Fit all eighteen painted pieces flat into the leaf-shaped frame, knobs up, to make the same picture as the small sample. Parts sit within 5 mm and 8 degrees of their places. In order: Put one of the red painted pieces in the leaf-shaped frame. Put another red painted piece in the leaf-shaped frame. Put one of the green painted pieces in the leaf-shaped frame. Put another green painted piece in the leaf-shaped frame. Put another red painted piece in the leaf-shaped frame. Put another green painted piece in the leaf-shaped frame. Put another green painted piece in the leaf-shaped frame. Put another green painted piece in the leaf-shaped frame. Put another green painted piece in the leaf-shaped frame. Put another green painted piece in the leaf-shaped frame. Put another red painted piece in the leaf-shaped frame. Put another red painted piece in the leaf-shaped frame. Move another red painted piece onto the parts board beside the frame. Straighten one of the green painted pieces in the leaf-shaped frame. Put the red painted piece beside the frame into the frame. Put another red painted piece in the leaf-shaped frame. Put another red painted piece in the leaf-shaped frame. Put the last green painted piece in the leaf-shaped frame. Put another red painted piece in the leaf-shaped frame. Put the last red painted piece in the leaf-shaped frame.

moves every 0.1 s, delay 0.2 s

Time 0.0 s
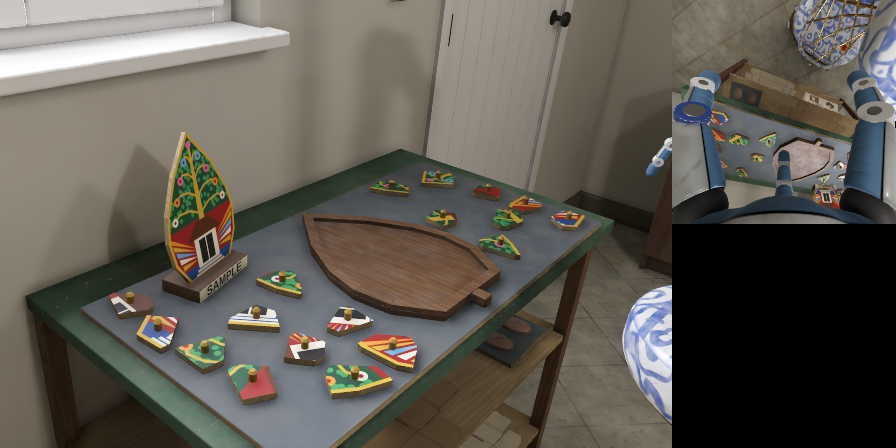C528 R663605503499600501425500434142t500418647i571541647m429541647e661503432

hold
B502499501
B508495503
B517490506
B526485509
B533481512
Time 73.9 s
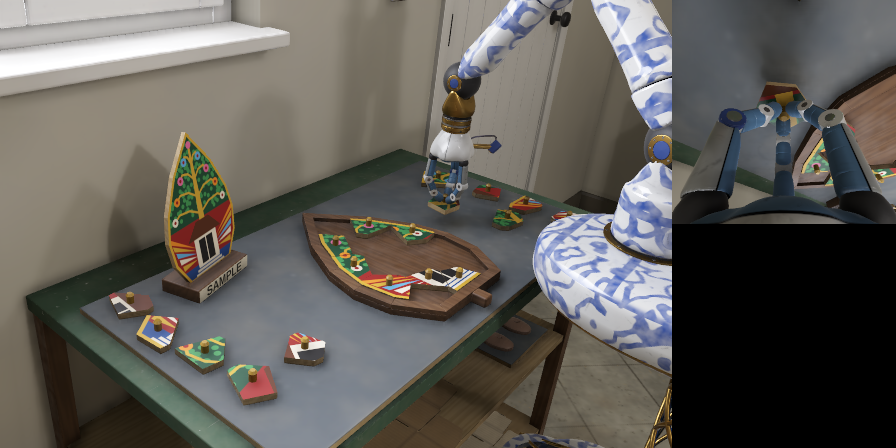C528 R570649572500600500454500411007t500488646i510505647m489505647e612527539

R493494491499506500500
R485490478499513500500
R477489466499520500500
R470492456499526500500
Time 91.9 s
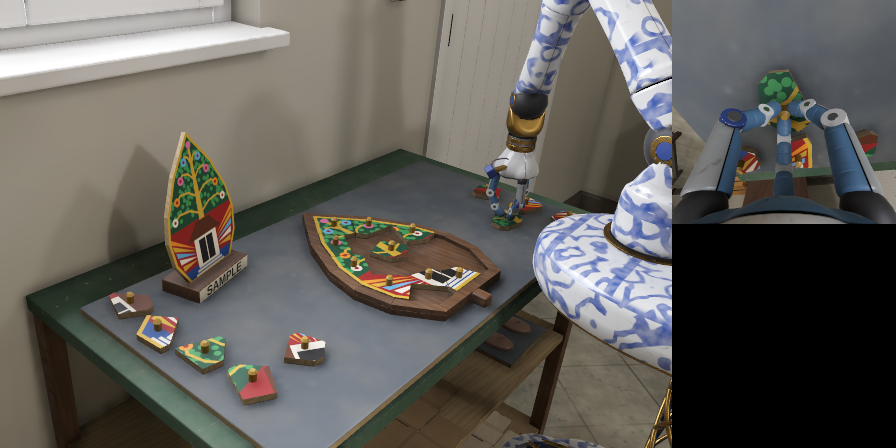C528 R606659576500600500485500599009t500488647i512507647m490506647e611526537

R500497500t500508496i492495494m511495494
R500492500t500506497i493496496m508496495
R500484500
R500478500m507495496
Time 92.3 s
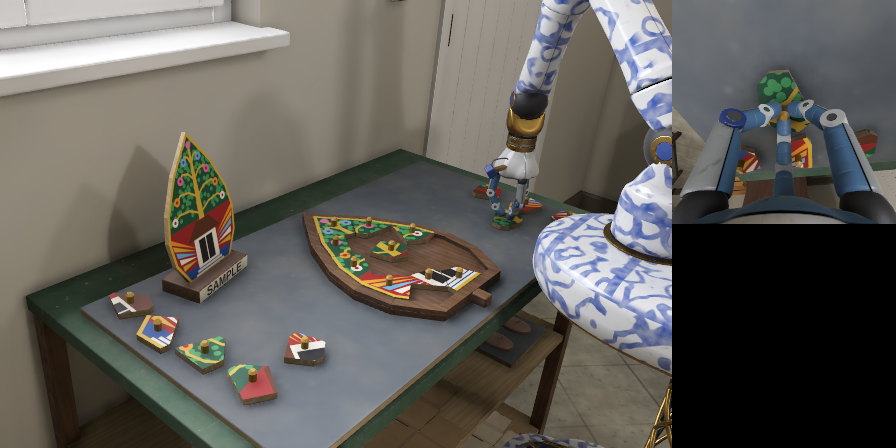C528 R606658576500600500485500599007t500488646i511506646m491505646e611525537

R500481500
R500488500
R500494501
R500498500
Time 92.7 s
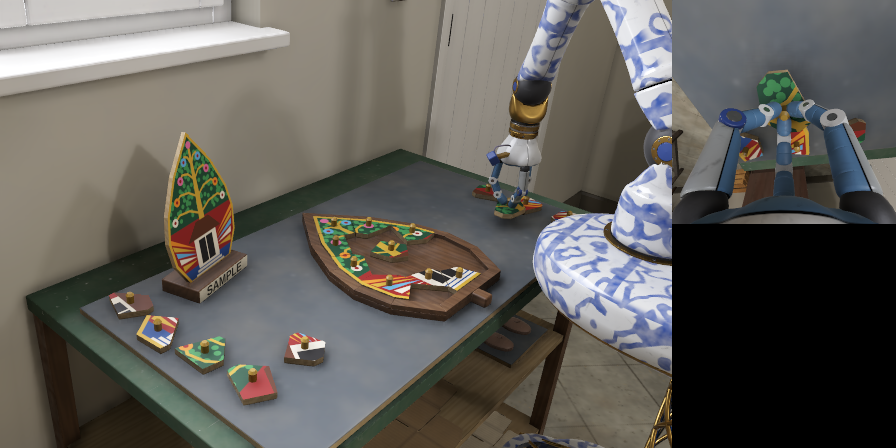C528 R606651576500600500485500599007t500488646i511506646m490506646e613521532

hold
R500500500
hold
R496498498500499500500
R490495495500498500500
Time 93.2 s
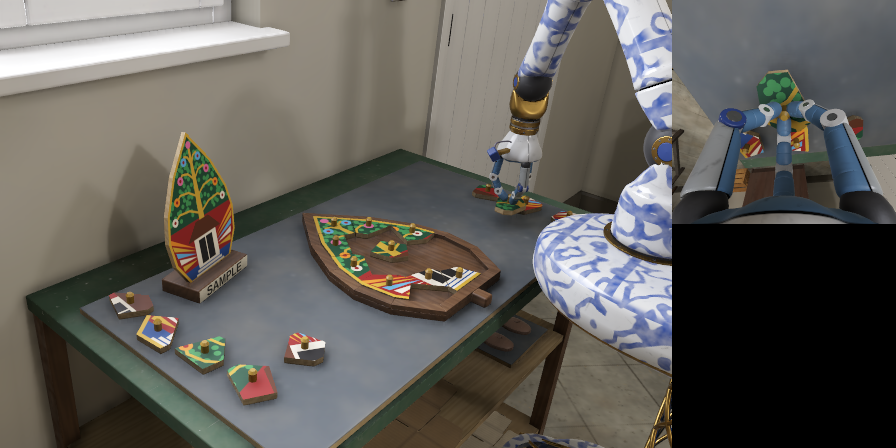C528 R606649576500600500485500599007t500488646i511506646m490506646e613520531

R477490488500495500500
R465488480500493500500
R455492474500491500500
R449496472500490500500
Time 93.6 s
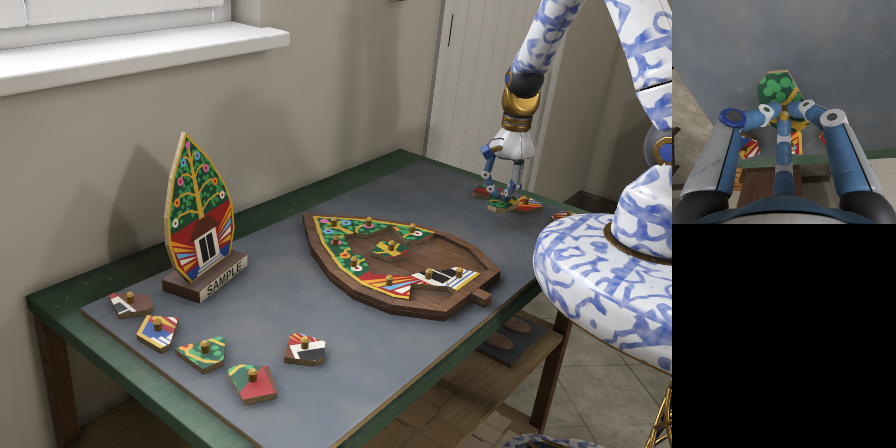C528 R599646572500600500480500598007t500488646i511506646m490506646e612519528

R446499471500490500500
R446500470500489500500
R447500471500489501500
R447500471499490501500
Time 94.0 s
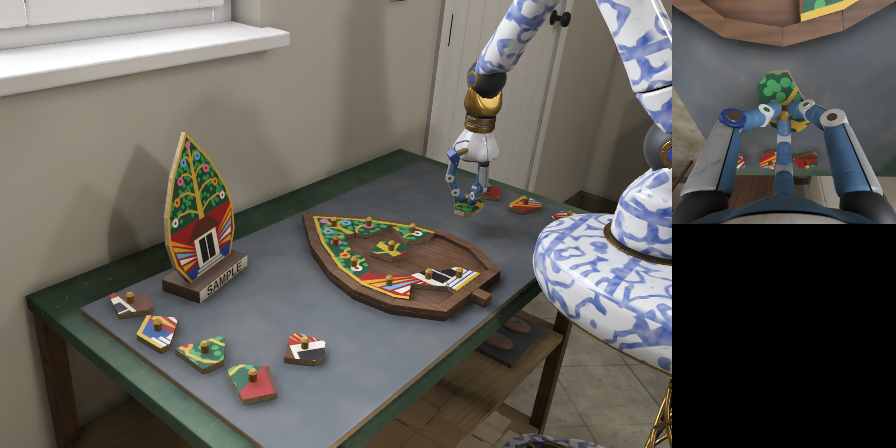C528 R577645560501600500466500594007t500488646i511506646m490506646e604518519

R447500471499490501500
R447500471500490500500
R447500471500489501500
R447501471500489501500
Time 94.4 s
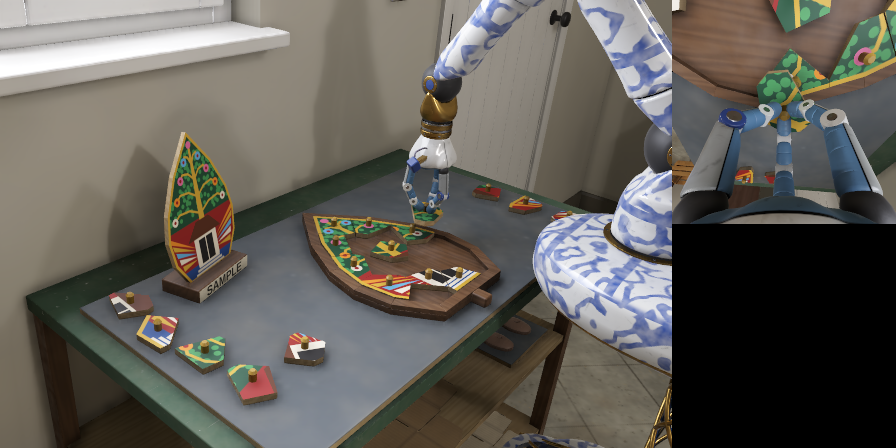C528 R554645548500600500451500587007t500488646i511506646m490506646e594522512

R450501472500490501500
R454503474500491501500
R467509482499494501500t500507497i492495495m509494494
R480514490499496501500i491495495m510493494
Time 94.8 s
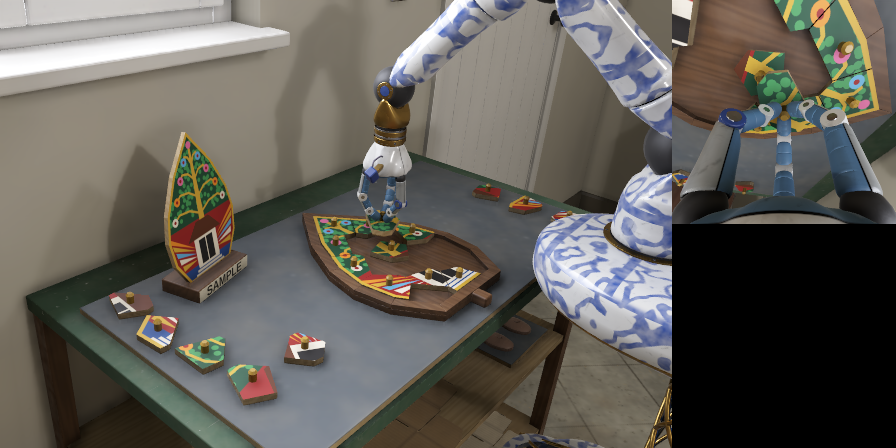C528 R531645536501600500438500579007t500488646i511506646m490506646e584528506

R492513496t500508497i490494495
R498509498t500505498i494496497m507495496
hold
R501501501
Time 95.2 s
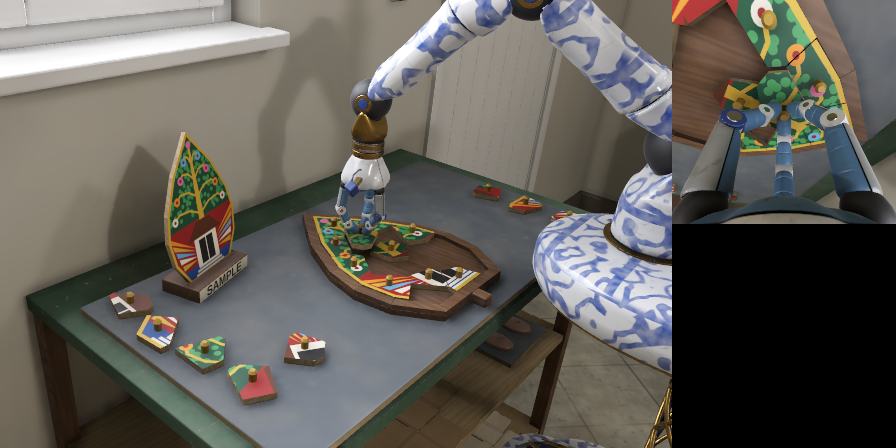C528 R523650532500600500434500575007t500488646i511506646m491505646e578535505

Rt500506497
hold
hold
R500500501500501499500
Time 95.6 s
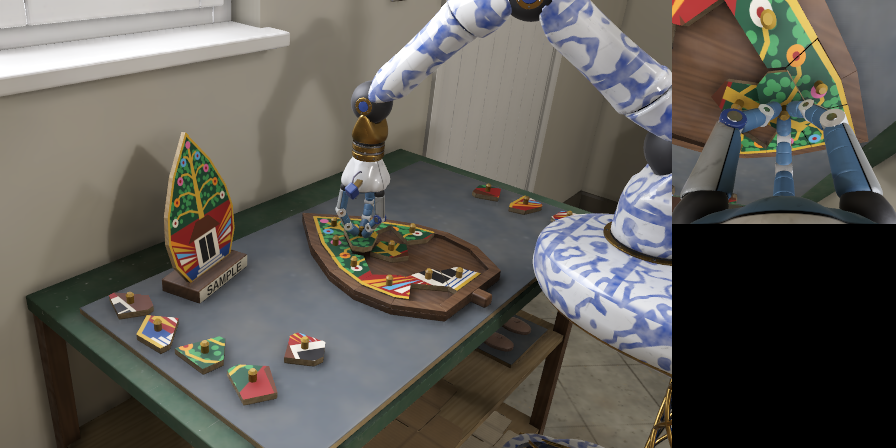C528 R523651532500600500434500575007t500488646i511506646m491505646e578535506

R500502501499501498500
R500505501499501498500
R500507501
R500508500
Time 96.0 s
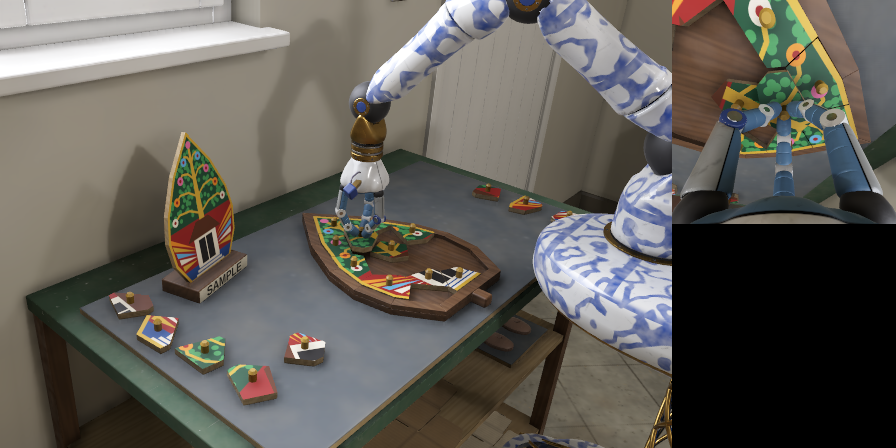C528 R523652532501600499435502576007t500488646i511506646m491505646e577536506

R500509499
R500510499t500507497i492496496m509494495
Rt500508496i491495495m510494494
R500511499500499499500i490494495m511494494
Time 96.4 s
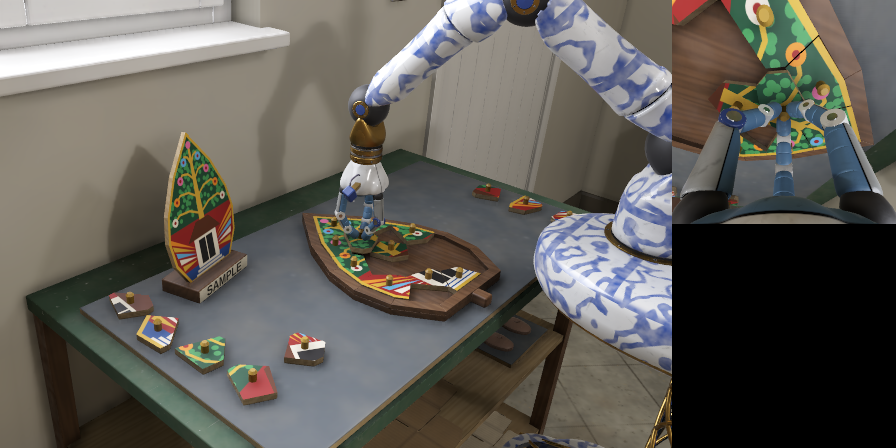C528 R523653532501600499435502576007t500488646i510506646m490505646e576537506

hold
hold
hold
R501510499
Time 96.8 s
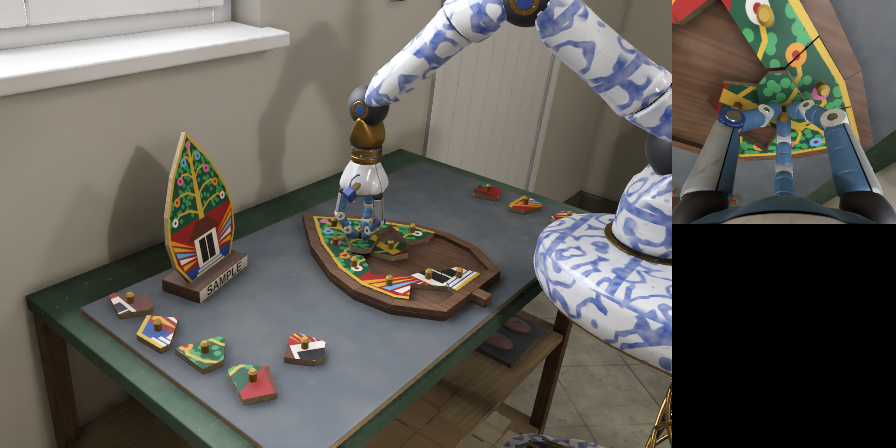C528 R523653532502600499435502576007t500488645i510506645m491505645e576538507

hold
R501505499500500500500
hold
R500503500
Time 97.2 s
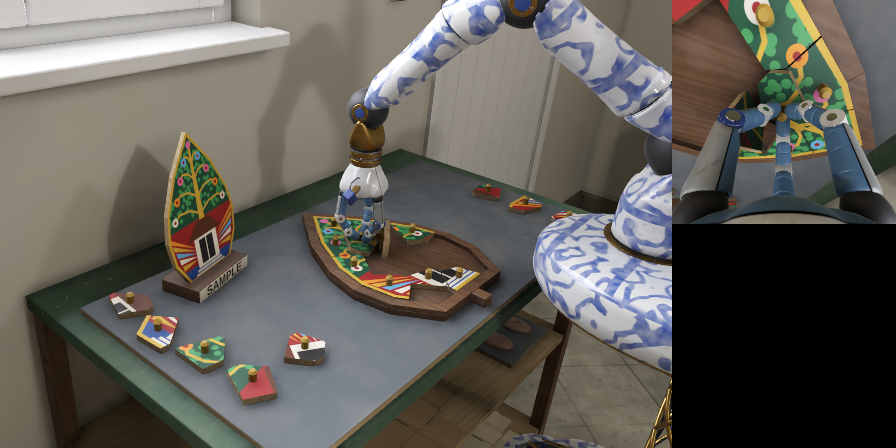C528 R523654532502600499435502576006t500487646i509505644m490504646e576538506

R500498500
R501495500
R501495500t500508497i493496497m510495495
R501498500t500506498i494497497m507496496
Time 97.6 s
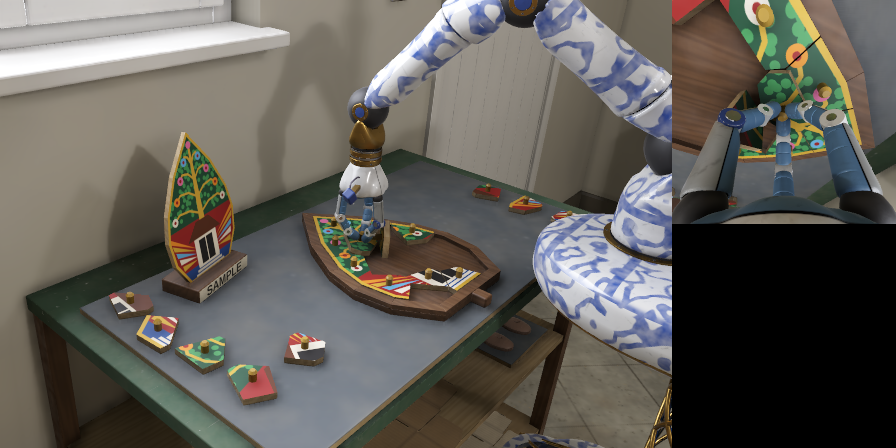C528 R523654532502600499435502576007t500487646i509505645m490505646e576538506

R501500501i493496496
R501501501m507495496
R501503500
R500505500
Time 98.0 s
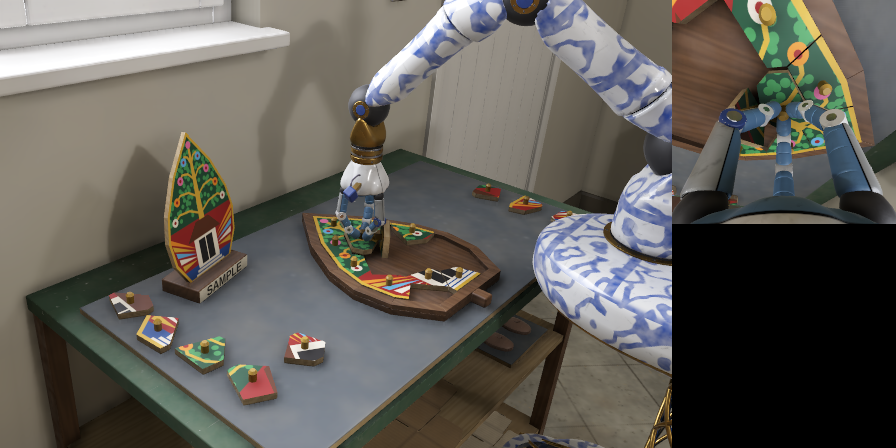C528 R524653532502600499435502576007t500487647i510506646m490505646e577537506

R500506500
R500505500
R500503500
R499501499
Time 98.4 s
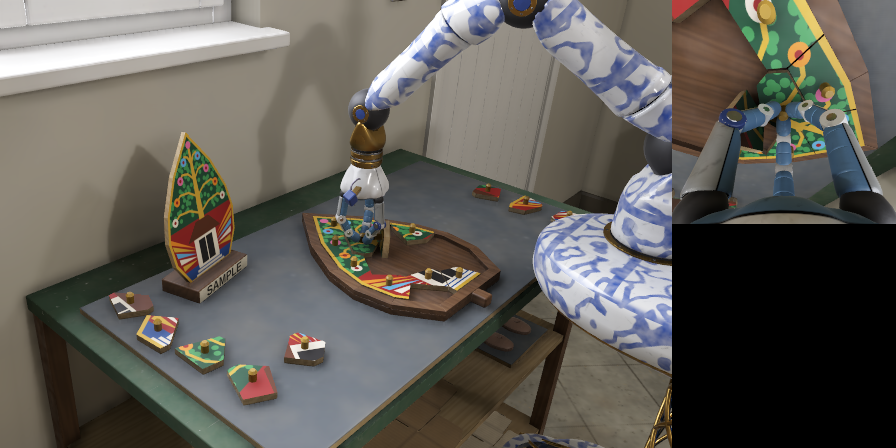C528 R524655532502600499435502576007t500487647i510505645m490505646e576538507

hold
hold
hold
R499500500
R498500500t500504498i494497497m505497498
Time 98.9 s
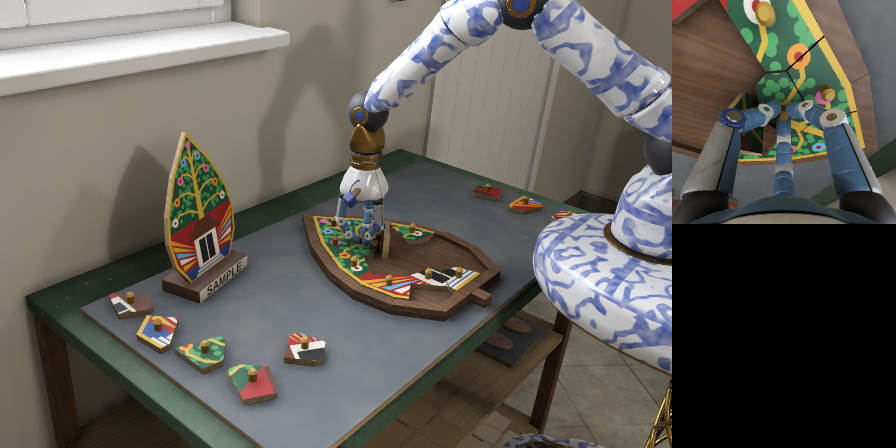C528 R523656532502600499435502576007t500487647i510506646m490505646e575539507

Rt500502499i498499499m502499499
Rt500499500i501500500m499500500
Rt500499500i501501500m499501500
Rt500498500i502501500m498501500
Rt500498500i502501500m498501500
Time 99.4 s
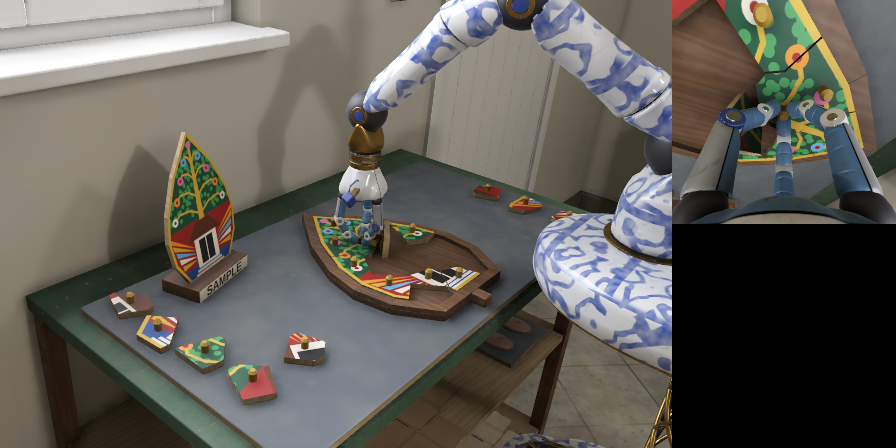C528 R523656532502600499435502576010t500486647i511506646m489506646e575539507

Rt500497500i502501500m498501500
Rt500498500i501500500m498501500
R500499500t500498500i501501500m498501500
R500494500t500495500i505503500m494504500
R500488500
R501480500i504503501
R503475502
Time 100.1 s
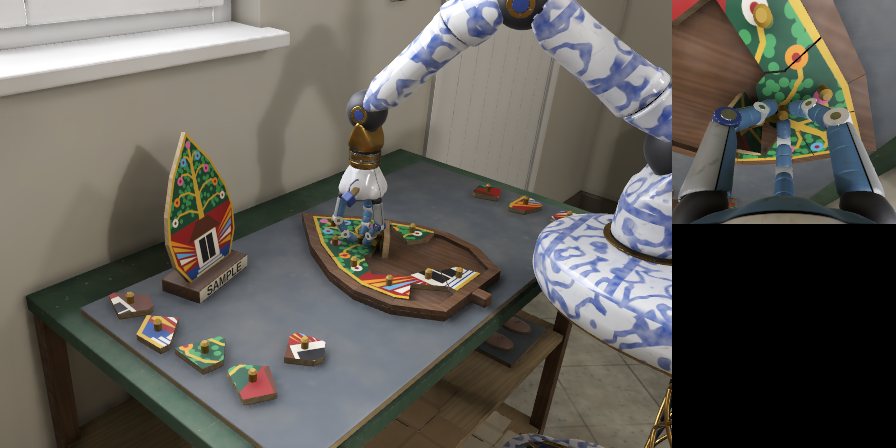C528 R523655532502600499435502576018t500482647i514508646m486508646e576538507

R511481508500498500500i501501501
R521492515500496500500t500502499i499499500m501499500
R534497523500494500500t500504498i496497498m504498498
R545498530500492500500t500502500i499499500m501499500
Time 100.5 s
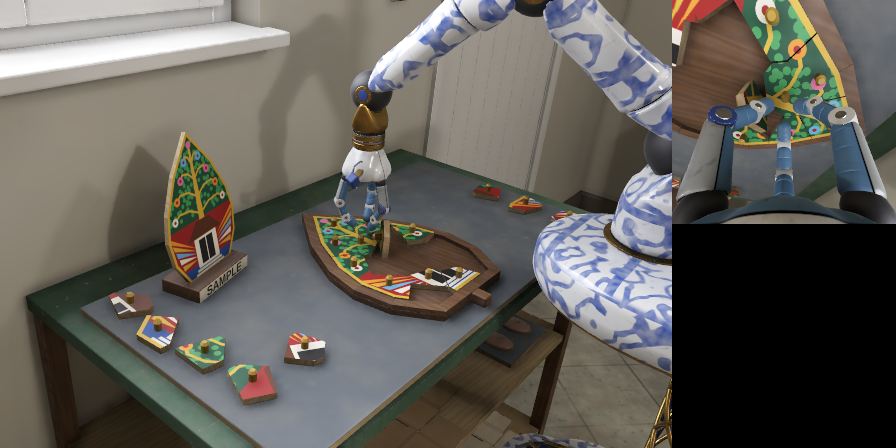C528 R525646533502600499434502575026t500478647i518511647m482511646e580533506

R551499534500491500500t500502500i497498499m502499500
R552500535500491500500t500504498i494497497m505497498
R552500535500491500500t500499501i501501501m500500501
R553499535500490500500t500498501i503502501e524491518
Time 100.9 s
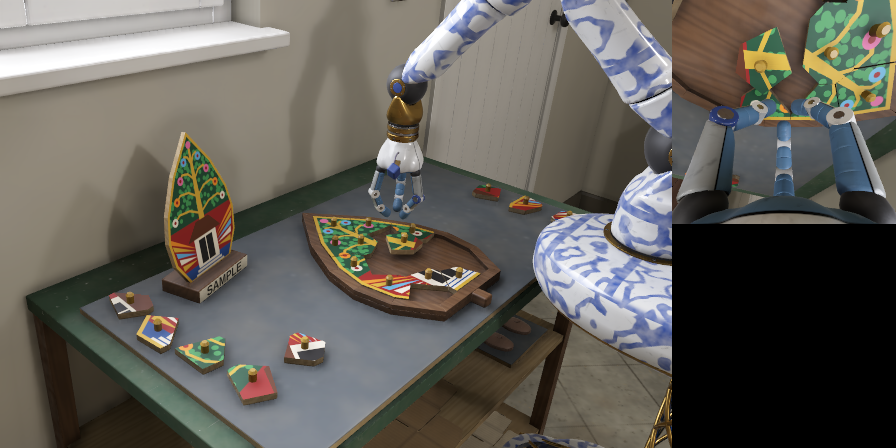C528 R543645545501600499426501567021t500481646i516509646m483509646e589526513

R553499534500490499500
R552500534500491499500
R551500535500491500500
R552500535500491500500
